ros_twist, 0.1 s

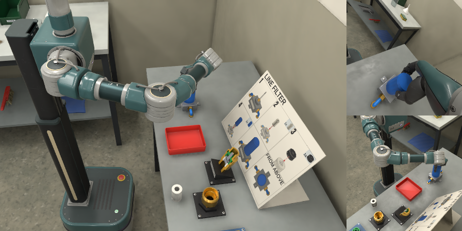R 504 88 110, 0 0 -100, -49 87 0, 48, tips 17 16 124, 24 79 125, 5 79 125, -10 41 57, -21 41 52. Base. Camera 425 -958 968, 1 71 -70, 100 0 1

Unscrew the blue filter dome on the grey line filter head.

twist: {linear: {x: 0.009, y: 0.005, z: -0.002}, angular: {x: 0.02, y: -0.01, z: 2.15}}
gripper: {position: 0.033}
thumb: {thumb_x: -0.012, thumb_y: -0.002, thumb_z: 0.002}
index: {index_x: 0.000, index_y: 0.000, index_z: 0.000}
middle: {middle_x: 0.000, middle_y: 0.000, middle_z: 0.000}
ring: {ring_x: -0.008, ring_y: 0.010, ring_z: -0.015}
little: {little_x: 0.000, little_y: 0.000, little_z: 0.000}
cmd_vel: {linear: {x: 0.000, y: 0.000}, angular: {z: 0.00}}
